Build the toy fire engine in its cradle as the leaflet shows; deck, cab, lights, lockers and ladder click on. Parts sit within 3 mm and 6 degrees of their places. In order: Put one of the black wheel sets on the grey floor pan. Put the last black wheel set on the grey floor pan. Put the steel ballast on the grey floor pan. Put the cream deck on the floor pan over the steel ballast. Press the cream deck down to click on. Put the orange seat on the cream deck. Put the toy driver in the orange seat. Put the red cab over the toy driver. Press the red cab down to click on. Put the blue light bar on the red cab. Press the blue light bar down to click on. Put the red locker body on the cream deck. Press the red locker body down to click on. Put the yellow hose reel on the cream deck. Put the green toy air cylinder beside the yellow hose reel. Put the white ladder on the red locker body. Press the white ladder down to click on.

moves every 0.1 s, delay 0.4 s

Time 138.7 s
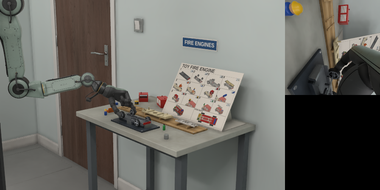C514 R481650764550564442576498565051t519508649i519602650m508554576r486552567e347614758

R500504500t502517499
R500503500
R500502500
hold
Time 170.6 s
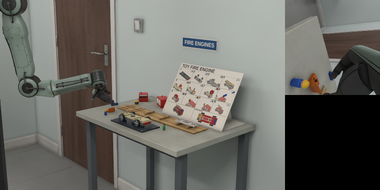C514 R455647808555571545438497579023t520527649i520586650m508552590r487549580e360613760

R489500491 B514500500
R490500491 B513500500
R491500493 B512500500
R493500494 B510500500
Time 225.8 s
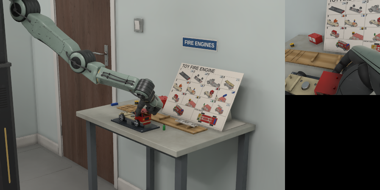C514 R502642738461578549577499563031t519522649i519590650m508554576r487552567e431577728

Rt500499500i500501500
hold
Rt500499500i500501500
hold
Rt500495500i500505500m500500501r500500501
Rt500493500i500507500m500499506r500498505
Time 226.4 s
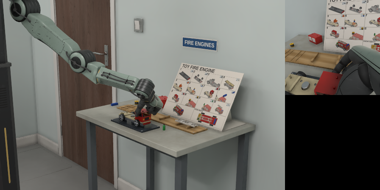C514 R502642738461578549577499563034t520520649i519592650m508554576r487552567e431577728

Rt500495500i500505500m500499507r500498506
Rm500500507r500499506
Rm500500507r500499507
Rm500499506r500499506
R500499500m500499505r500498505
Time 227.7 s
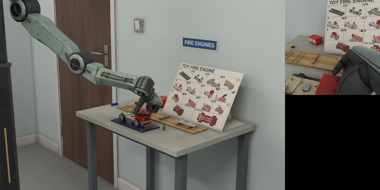C514 R502638738461578549577499563043t519513649i519599650m508552589r487548580e430579729

R488500490
R493504494501500501500
hold
hold
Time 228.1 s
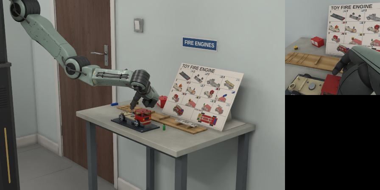C514 R497631733461578548578499563043t519513649i519599650m508552589r487548580e425584728

hold
R499500500
R499502500
R499507500
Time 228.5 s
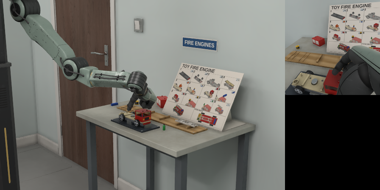C514 R494632731461578549578499563043t519513649i519599650m508552589r487548580e423586727

R499509499
R500508499
R500507500
R499508500
R498511500
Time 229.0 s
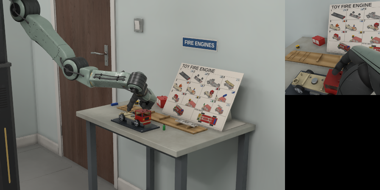C514 R494634731461578549578499563043t519513649i519599650m508552589r487548580e423586727

R497515501
R497518502
R496520503
R496520503
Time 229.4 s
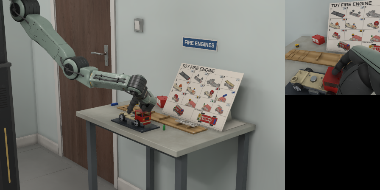C514 R494636731461578550578498563043t519513649i520599650m508552589r487548580e424585726

Ri496498500
R498519504i495497500
R499518503i494496500
R499514504i493496500
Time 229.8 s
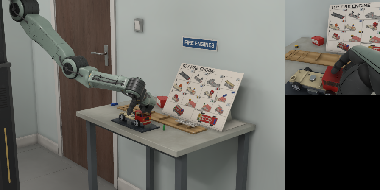C514 R494637730464578552578494563044t519513649i523600650m508552589r487548580e424584725

R499508505i492495500
R499502506
R500496504i492495499
R501492502
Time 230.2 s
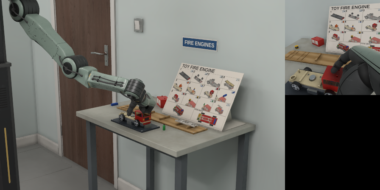C514 R494638729465577553578493563044t519513649i525601650m508552589r487548580e424583724

R501488501i497498499
R500489501i500502500
R499495501i501503500
hold
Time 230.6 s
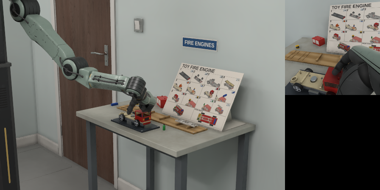C514 R494636731462578551577496563043t519513649i518598650m508552589r487548580e423585726

hold
hold
R498497508497500498500t500504500i500496500
R495495517495500496500t500505500i500495500
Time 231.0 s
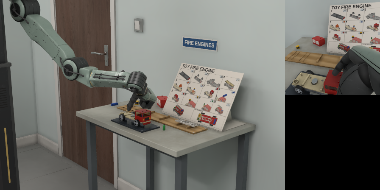C514 R494632731461578549578499563043t519513649i518597650m508552589r487548580e423586727

R492496524494500495500t500505500i500495500
R491497526493500494500t500504500i500496500
R490498527492500493500t501517498i502483498m500500498r500501498
R490498531492500493500t500501500i500499500m499500500r500501500
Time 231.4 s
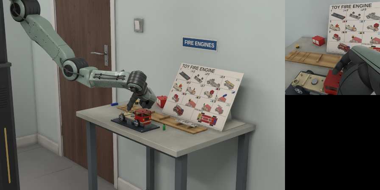C514 R494632732462579548578499563042t519514649i519598650m508552589r487548580e422588728

R489499534491500493500r500500501
R487499537490499492500
R486499540489499491500m500500501
R486500543488500490500i500501500
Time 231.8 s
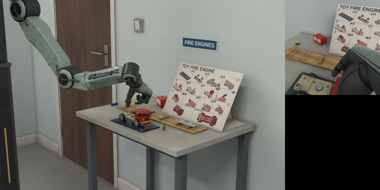C514 R491631743470587538578499563030t519522649i520589650m508552589r487548579e413600739

R484501546488500489500
R483501548487499488500
R484502549486499488500
R484503549487500489500
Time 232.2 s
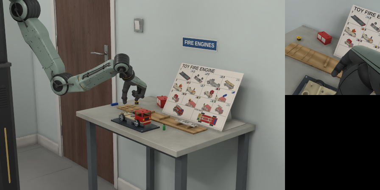C514 R486630758481595523577500563033t519520649i519592650m507552589r487548580e402610751

R484503546488500490500
R485503543488500490500
R486504540489499490500
R487505538490499490500
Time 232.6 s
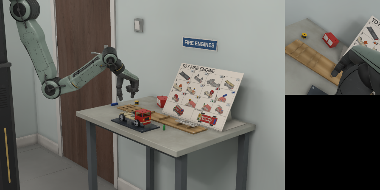C514 R480631778499600503577499564034t519519649i520592650m508552590r487548580e387618765

R488505537490500490500
R488505536490500491500
R488505536490499491500
R488507536490499491500
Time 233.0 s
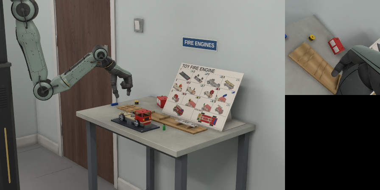C514 R474632796514598484577499564034t519519649i520592650m508552590r487548580e373621772

R488508537490500491500
R488508537490500491500
R487510538489500491500
R487513540489500490500
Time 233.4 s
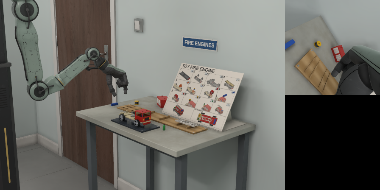C514 R469634812528591469577499564034t519519649i520592650m508552590r487548580e365622773

R487515540489499490500
R488518537490499491500
R491519528492500493500
R495518515496500496500
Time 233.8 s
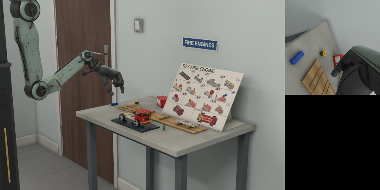C514 R464638828539580454577499564034t519519649i520592650m508552590r487548580e364622775

R498512506499499499500
R499505501
R499501500500500500500
R500500500
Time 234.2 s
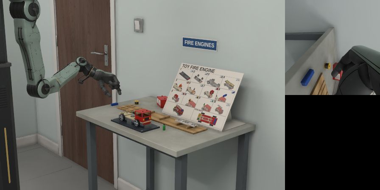C514 R459644843550565443576498564034t519519649i520592650m508552590r487548580e365621782

hold
R500503500
R500509500
R500514500
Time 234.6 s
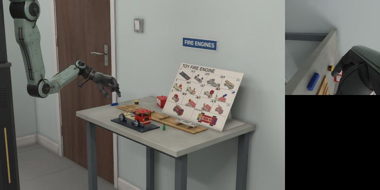C514 R458648844551564442576498565034t519519649i520592650m508552590r487548580e365621782

R499517501
R499516501
R499513500
R500509500
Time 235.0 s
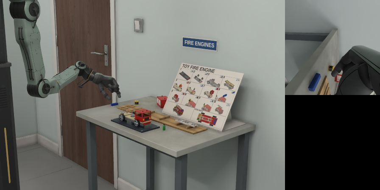C514 R459649844551564442576498565034t519519649i520592650m508552590r487548580e365621782

R500505500
R500503500
R500501500500500501500
R500500500
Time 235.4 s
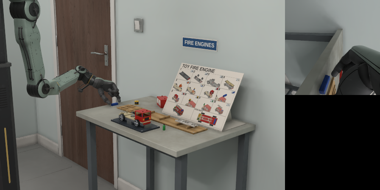C514 R458656845551564442576498565034t519519649i520592650m508552590r487548580e365621782

hold
Rt500501500
Rt500504500i500496500
Rt500505500i500495500
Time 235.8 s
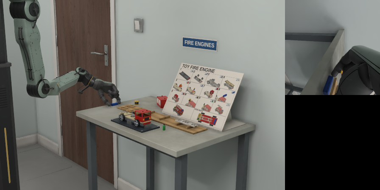C514 R458658845550564442576499565034t519519649i520592650m508552590r487548580e365621782

Rt500505500
Rt500504500i500495500
Rt500504500i500496500
Rt500504500i500496500
Rt500501500i500499500
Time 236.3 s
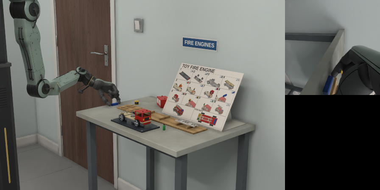C514 R458658845550564442576499565029t519522649i520590650m508552590r487548580e365621782

Rt500505499i500494499m500500498r500500498
Rt501510498i501489498m500500496r500500496
Rt501512497i502487497
R500499500t501513497i502486497m500500496r500500496
R500498500m500500496r500500497
R500495500i501488498m500500496r500500497
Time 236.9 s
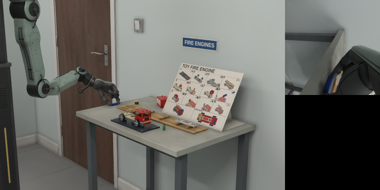C514 R458658845550564442576499565024t519526649i520587650m508552589r487548580e365621782

R500491500m500500496r500500497
R500486500
R500483500i502487498m500500496r500501497
R500486500
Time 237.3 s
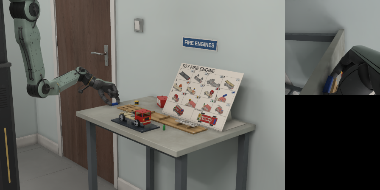C514 R458657845550564442576499565022t520527648i520585650m508552584r487548575e365621782

Ri502487497m500501497r500501497
hold
Rm500501498r500501498
hold
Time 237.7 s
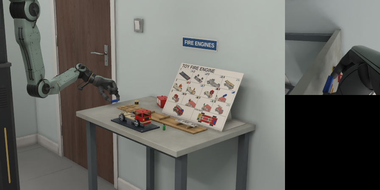C514 R458652845550565442576499565022t520527648i520585650m508552579r487549572e365621782

R501495497
R503487494r499502499
R507482485
R511480473
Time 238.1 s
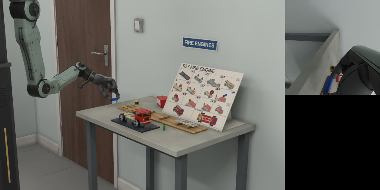C514 R458650845550564442576499565023t520527648i520585650m508553576r487550569e365621782

R515481463
R517482456
R519484453500500499500
R520487452
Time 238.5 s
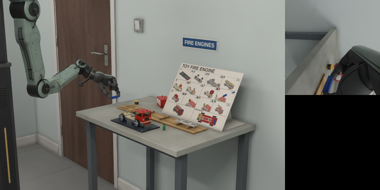C514 R460645842550564442576499565023t520527648i520585650m508554575r486552567e365621781

R520490452
R520491452
R520492451
R520493451
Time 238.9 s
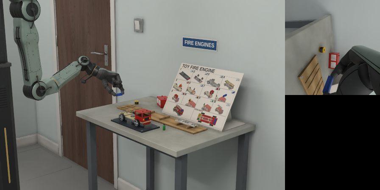C514 R467638823550565443576498565023t520527648i520585650m508554575r486552567e361622773

R520494451
R520494451
R520495451
R520496451500501500500
